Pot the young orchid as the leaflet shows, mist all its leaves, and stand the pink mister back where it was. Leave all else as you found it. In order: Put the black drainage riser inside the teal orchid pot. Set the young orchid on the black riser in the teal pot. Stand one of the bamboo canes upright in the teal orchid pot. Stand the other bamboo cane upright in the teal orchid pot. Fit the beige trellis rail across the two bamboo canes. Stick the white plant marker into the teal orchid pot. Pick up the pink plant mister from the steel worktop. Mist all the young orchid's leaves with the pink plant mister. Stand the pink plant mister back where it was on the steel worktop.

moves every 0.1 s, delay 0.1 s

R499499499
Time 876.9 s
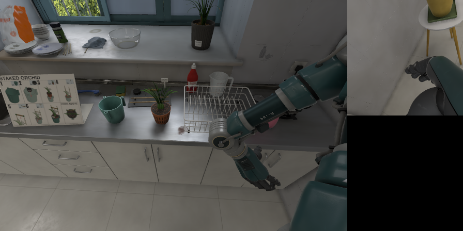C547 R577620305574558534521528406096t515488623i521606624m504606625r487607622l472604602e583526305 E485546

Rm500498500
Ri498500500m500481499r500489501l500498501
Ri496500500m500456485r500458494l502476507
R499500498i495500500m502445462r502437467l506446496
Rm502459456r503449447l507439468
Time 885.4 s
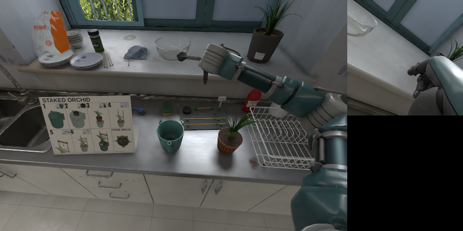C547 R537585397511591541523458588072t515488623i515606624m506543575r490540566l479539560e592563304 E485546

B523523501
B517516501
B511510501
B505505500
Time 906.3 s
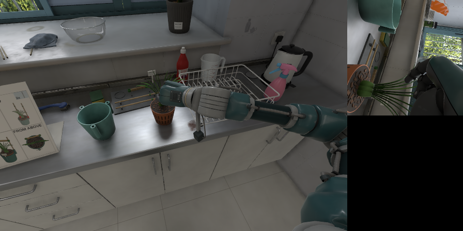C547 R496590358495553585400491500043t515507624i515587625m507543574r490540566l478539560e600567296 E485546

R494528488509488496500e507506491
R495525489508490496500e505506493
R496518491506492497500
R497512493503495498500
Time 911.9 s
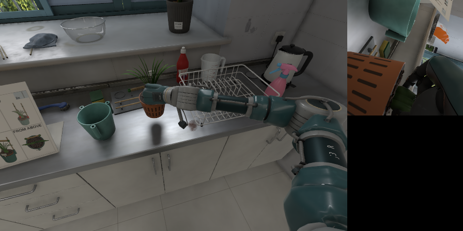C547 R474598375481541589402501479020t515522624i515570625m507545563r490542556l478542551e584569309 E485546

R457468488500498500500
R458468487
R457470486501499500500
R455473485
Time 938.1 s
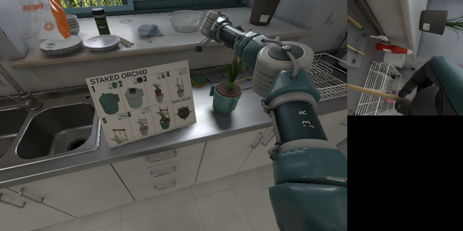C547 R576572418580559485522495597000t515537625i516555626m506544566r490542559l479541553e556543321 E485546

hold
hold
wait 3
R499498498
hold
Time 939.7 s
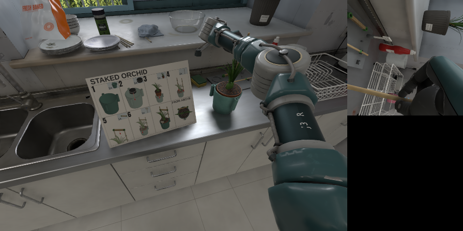C547 R576579418580559485522495597000t515537625i516555626m506544566r490542559l479541553e557546322 E485546

R499513498
R500510498
R499507498
R499505498
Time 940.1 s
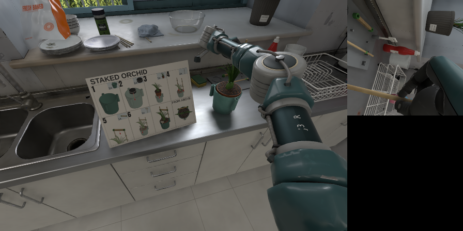C547 R576584418580559485522495597000t515537625i516555626m506544566r490542559l479541553e557548322 E485546

R500505498
hold
hold
hold
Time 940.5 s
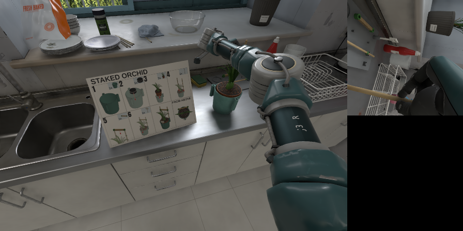C547 R576585418580559485522495597000t514537624i516555626m506544566r490542559l479541553e557549322 E485546

Rt502504499i500497499
Rt500501500i500501500
Rt500499500
Rt500499500i500502500
Rt501498500i500502500
Rt500498500i499503500
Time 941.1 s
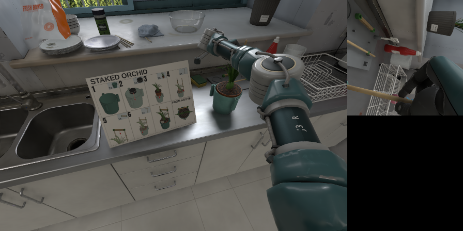C547 R576586418580559485522495597001t513535625i516556626m506544566r490542559l479541553e557549322 E485546

Rt501492500i499509500m500500502r500500502l500500502
Ri499509500m500501504r500499505l500499504
Rt501495500
Rm500501503r500499504l501498503
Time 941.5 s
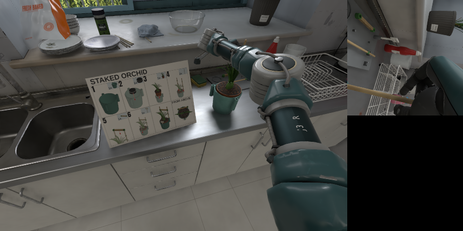C547 R576586418580559485522495597010t514529625i515563626m506544568r490541561l479540555e557549322 E485546

Rm500500502l500500502
Rm500500502r500500502l500500502
Rm500500502
hold
R498498498m500499501
R496497498m500499501
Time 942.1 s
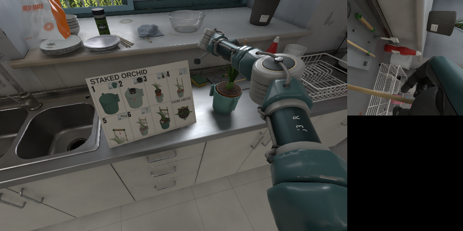C547 R576586418580559485522495597013t514527625i515566626m506545573r490541566l479539559e557549322 E485546

R492494499
R489489500m500500501
R486483500
R486477500
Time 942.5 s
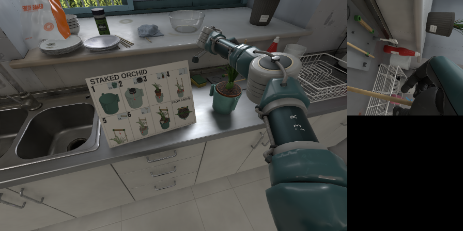C547 R573583419580559485522495598013t514527625i515566626m506544574r490541566l479539560e554549322 E485546

R486473500
R488471499
R490475499
R493481499
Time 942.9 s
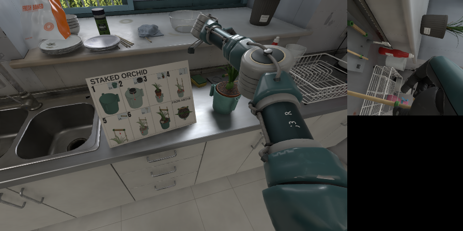C547 R568573420579559485522495597013t514527625i515566626m506544574r490541566l479539560e548545323 E485546

R495489498
hold
hold
hold
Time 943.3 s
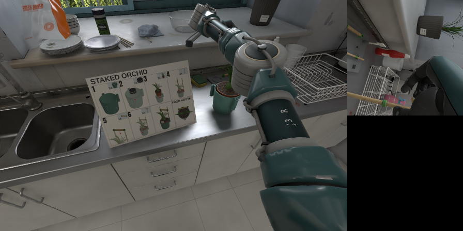C547 R566568420580559485522495597013t514527625i515566626m506544574r490541566l479539560e544543323 E485546

hold
R501496495500500502500
R502492493500500504500
R505486489500499507500e519486495
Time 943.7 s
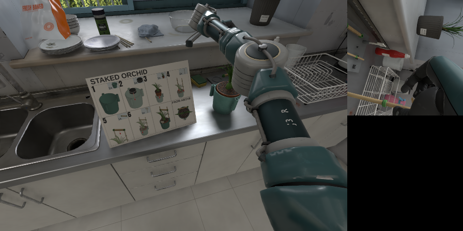C547 R566567419578560485522496597013t514527625i515566626m506544574r490541566l479539560e547541322 E485546

R506482486501498510500
R508477483501498514500
R509475482501498517500
R509475479501498517500
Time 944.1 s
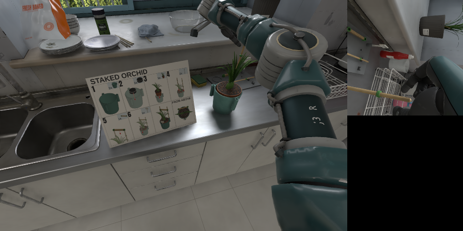C547 R568561415570570487520498598013t514527625i515566626m506544574r490541566l479539560e558535319 E485546

R510475476501498517500
R512475472501498517500
R513475470501498517500
R512477470501498515500
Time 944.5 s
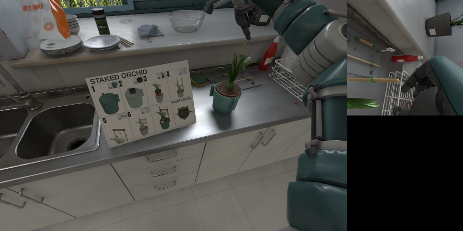C547 R572551406550586491517500599013t514527625i515566626m506544574r490541566l479539560e574531312 E485546

R509480473501498513500
R505486480500499509500
R503491487500499506500
R501495493
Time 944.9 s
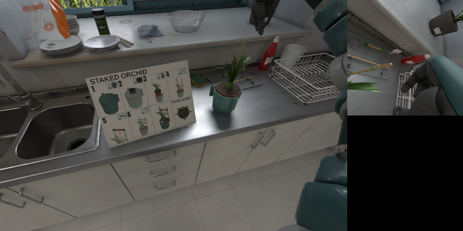C547 R576543396534594494514502599013t514527625i515566626m506544574r490541566l479539560e585531305 E485546

hold
R499499498
hold
hold
hold
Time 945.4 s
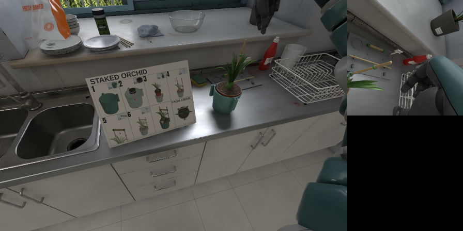C547 R576542394531595494513502599013t514527625i515566626m506544574r490541566l479539560e587531304 E485546

hold
R499500499
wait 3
B500499500
B500495502
B500490504
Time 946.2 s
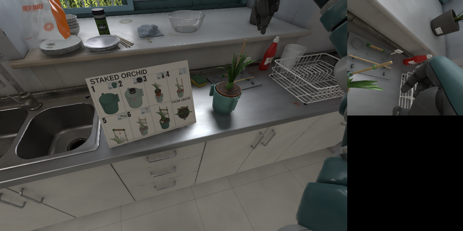C547 R576542395531595494513502599013t514527625i515566626m506544574r490541566l479539560e587531304 E485546

B500485506
B500481508
B500476510
B501472512
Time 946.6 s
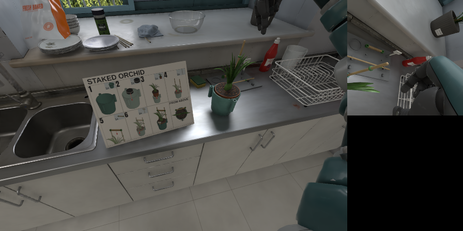C547 R577543395531595494513502599013t514527625i515566626m506544574r490541566l479539560e586531303 E485546

B501468514
R499499499 B501464516
B501461517
B501458518
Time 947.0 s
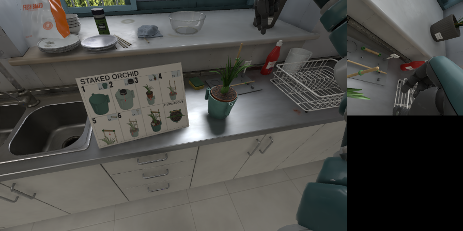C547 R577542395531595494513502599013t514527625i515566626m506544574r490541566l479539560e586531303 E485546

B501455519
B501452521
B501451521
B501450522
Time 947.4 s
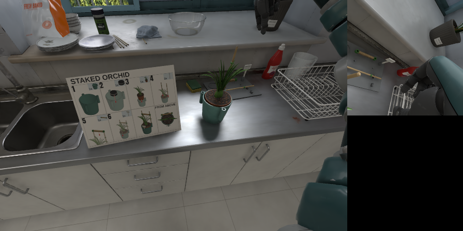C547 R577542395531595494513502599013t514527625i515566626m506544574r490541566l479539560e585531303 E485546

B501449522
B501448522
B501448522
B501449522
